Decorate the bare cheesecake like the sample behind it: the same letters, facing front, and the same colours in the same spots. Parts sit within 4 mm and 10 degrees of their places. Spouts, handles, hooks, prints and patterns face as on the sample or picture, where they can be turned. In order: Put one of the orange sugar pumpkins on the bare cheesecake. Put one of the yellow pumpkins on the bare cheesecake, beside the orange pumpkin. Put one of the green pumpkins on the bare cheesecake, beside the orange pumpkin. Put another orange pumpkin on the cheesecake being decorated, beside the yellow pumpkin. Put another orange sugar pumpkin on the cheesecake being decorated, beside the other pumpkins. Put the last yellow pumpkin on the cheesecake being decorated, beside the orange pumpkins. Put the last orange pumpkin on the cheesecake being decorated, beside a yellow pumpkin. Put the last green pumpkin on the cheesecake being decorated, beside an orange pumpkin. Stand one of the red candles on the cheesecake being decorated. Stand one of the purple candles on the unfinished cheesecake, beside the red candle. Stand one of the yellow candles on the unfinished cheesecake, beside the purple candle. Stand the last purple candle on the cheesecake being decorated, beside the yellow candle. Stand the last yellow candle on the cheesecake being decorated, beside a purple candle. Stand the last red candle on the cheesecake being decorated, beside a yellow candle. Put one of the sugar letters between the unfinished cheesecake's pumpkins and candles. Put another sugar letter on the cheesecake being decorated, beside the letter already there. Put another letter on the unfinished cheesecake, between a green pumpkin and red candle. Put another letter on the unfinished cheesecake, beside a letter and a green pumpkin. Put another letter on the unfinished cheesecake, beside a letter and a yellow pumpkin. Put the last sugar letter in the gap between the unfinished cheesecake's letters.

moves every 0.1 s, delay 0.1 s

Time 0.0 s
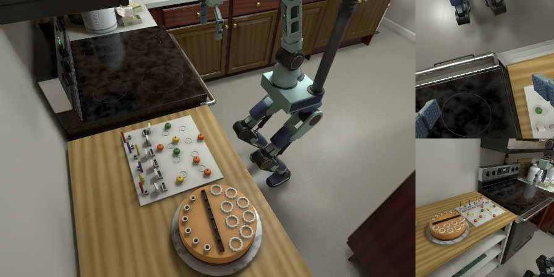C548 R503639525500600500539500408138e582601545

hold
B501501500
B502503500
B504507500
B506511500
B508514500
B510517500
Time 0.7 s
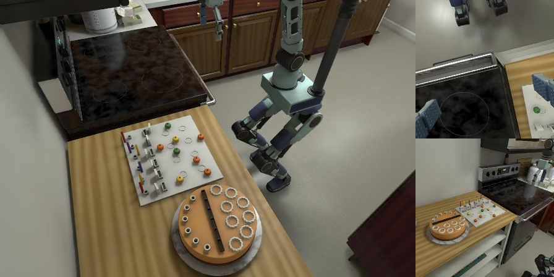C548 R503639522500600500539500408138e582601542

B512520500
B514524500
B515526500
B517528500
B518530500
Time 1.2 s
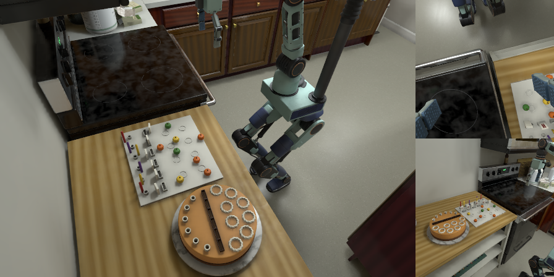C548 R501639508500600500539500408138e580601529

B519532500
B520534499
B522536499
B523538500
B523539500
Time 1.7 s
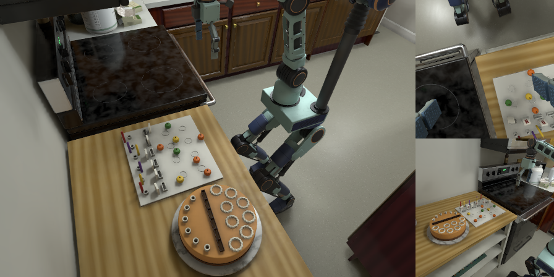C548 R498639488500600500539500408138e577601508

B522538500
B523538500
B523539500
B523539500
B523538500
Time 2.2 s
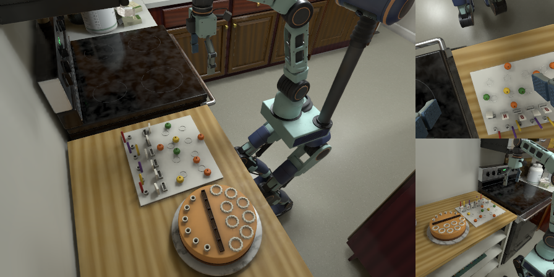C548 R495639463500600500539500408138e574601484

B522537500
B521536500
B520533500
B519531500
B518530499
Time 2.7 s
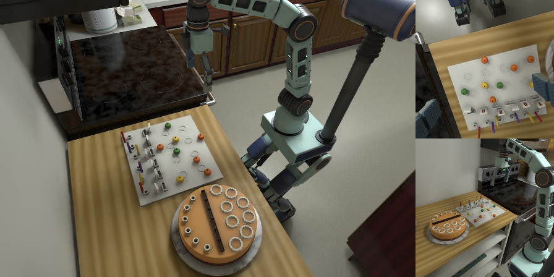C548 R492639440500600500539500408138e571601461

B516529499
B515525500
B513522500
B512519500
B510516500
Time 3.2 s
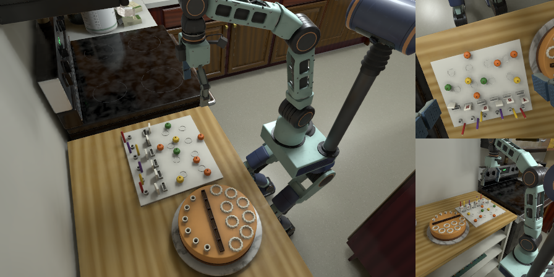C548 R489639424500600500539500408138e569601444

B507513500
B505510500
B504506500
B502503500
hold
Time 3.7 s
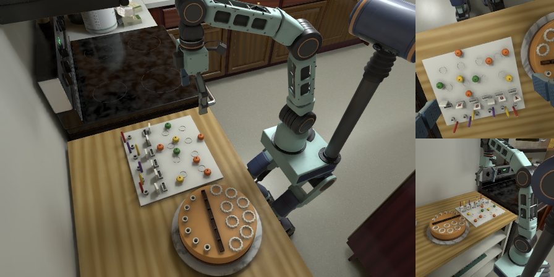C548 R488639416500600501539501408138e568601436

hold
hold
hold
hold
R501496499500500500460
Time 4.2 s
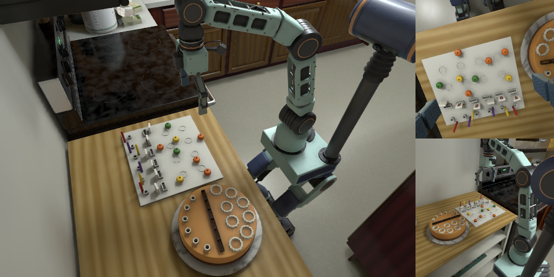C548 R488639416500600500539500408138e568601436

R502494497500500500460
R505504493500500500460
R507518488500500500460
R510532484500500500460
R511543482500500500460
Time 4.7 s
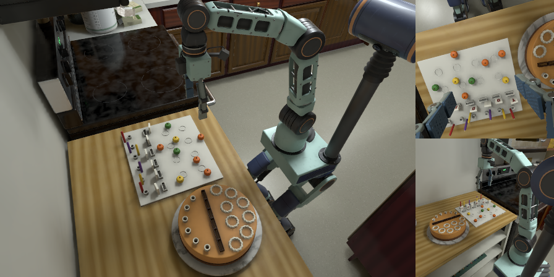C548 R491643412500600500539500408091e570600436

R512550481500500500460
R512552481
R511553482
R510555484
R508555487
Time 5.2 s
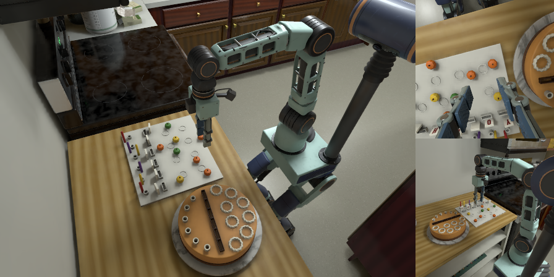C548 R497671402500600501539501408044e576599438

R506553490
R504546493499499500500
R503539496
R501525499
R501515500
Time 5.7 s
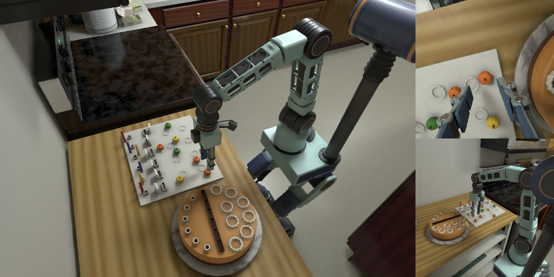C548 R500697398500600500540500408044e574600436

R500506500
R500502500
hold
hold
R500505499500500500496
R500511499
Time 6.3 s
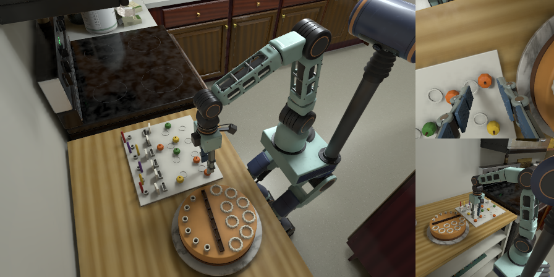C548 R500699398500600500540500408043e573600435

R501516499
R500517500
R500515500
R500512500
R500507500
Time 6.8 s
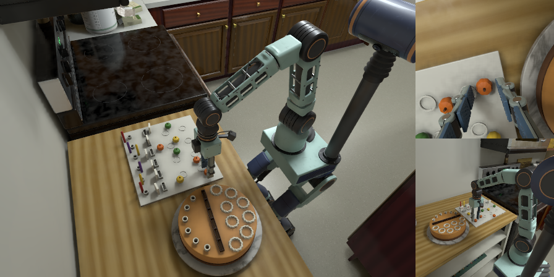C548 R500708398500600500540500408040e571601434

R500502500
hold
R500499500500500500484
hold
hold
hold
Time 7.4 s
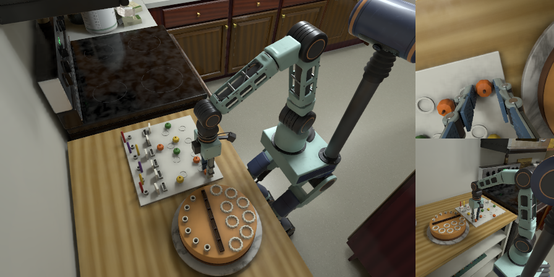C548 R500709398500600500540500408028e570601433

hold
hold
R500500500500500500495
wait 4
R500493500
R501484500
R502470497500498500500
R503461492500496500500
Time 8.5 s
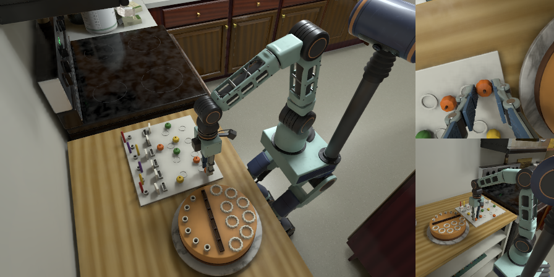C548 R500704398500600500540500409027e572600434

R508458483500494500500
R513462474500492500500
R517469462500490500500
R521478454500490499500
R524488448500491499500
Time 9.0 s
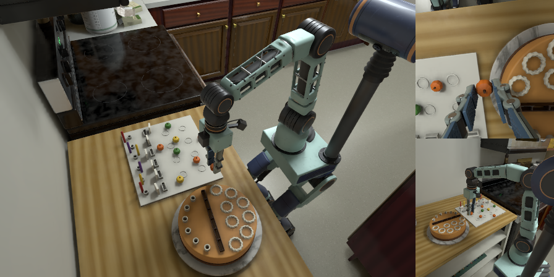C548 R506684384499600500553500415027e576599436

R526493444500491500500
R526498444500491500500
R526500444499491499500
R525501444499491499500
R525501446499491500500
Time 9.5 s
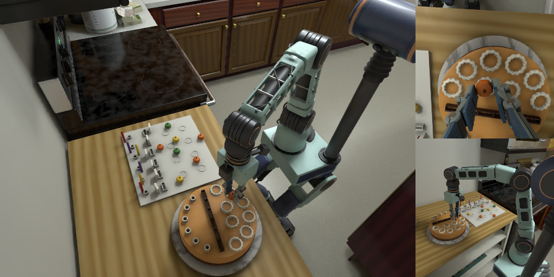C548 R520681353500600501567500425027e572602425

R521506454499491500500
R517510463499491500500
R510513478499493500500
R505512491499495500500
R501507498
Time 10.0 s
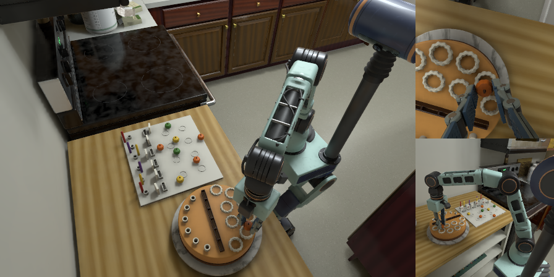C548 R529686334500600501577501436027e568607412

hold
hold
R498505500
R497509499
R498510499
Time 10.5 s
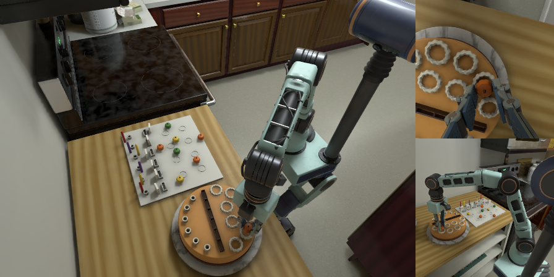C548 R528688333500600500578500437027e568607411

R500508500
R500506501
R500505500
hold
hold
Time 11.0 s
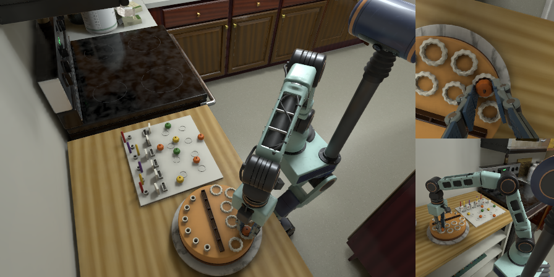C548 R528692333500600500578500437027e567608411

R500501500500500500510
R500501500500500500508
hold
hold
R500498500
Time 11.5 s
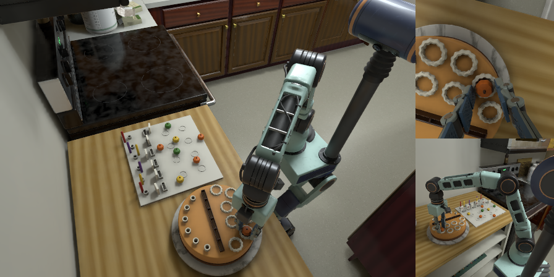C548 R528692333500600500578500437035e567608411

R500492500
R500484501
R496477505500499500500
R489474511500499500508
R476483524
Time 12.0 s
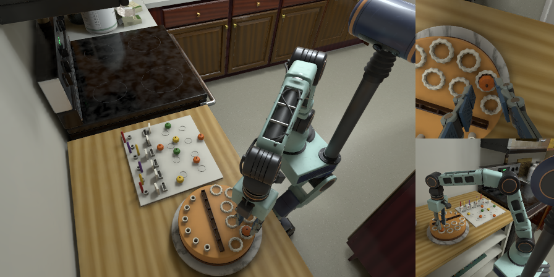C548 R527684335500600500578500438035e568607412

R464493537
R457501544500499500500
R455503546
R455503546
R455504546
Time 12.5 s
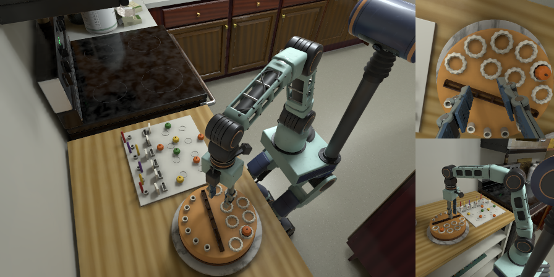C548 R506682356500600499579500439044e565605421

R454505547501499500500
R455508546
R457513543
R461520540500500501500e485505502
R469528532500499501500
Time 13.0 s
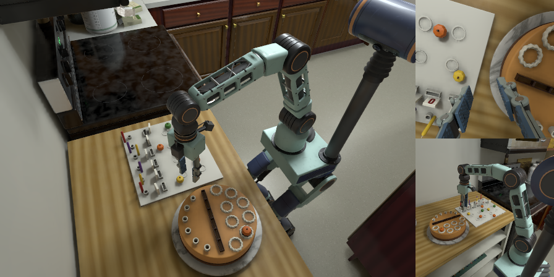C548 R482687381501600500580499440044e558606425

R479532522
R488526511
R496517504
R500508500
hold
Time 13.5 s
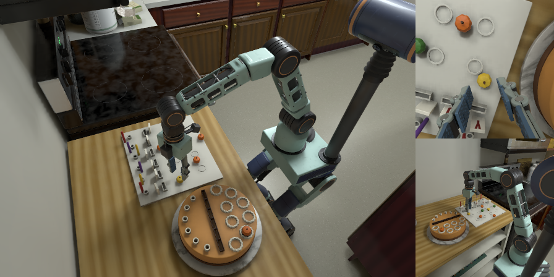C548 R474700389500600500580500440044e552609425

R500500500
hold
R500501500500500500496
R500505500
R501510500
R501514500
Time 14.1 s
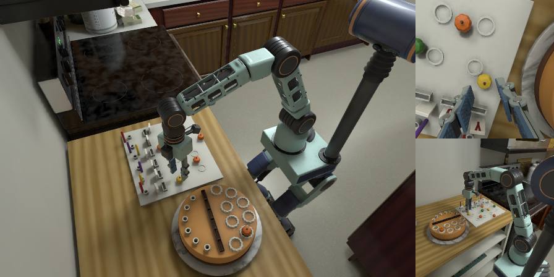C548 R474701389500600500580500440040e551609425

R500515500
R500514501
R500511500
R500506500
hold
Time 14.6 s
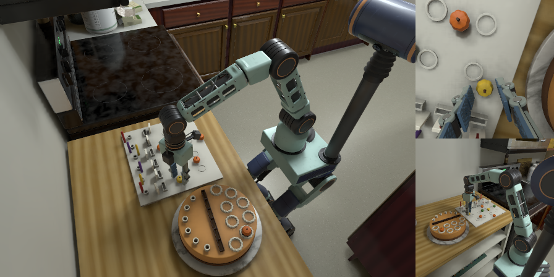C548 R475708390500600500580500440039e550610424

hold
R500500500500500500484
hold
hold
hold
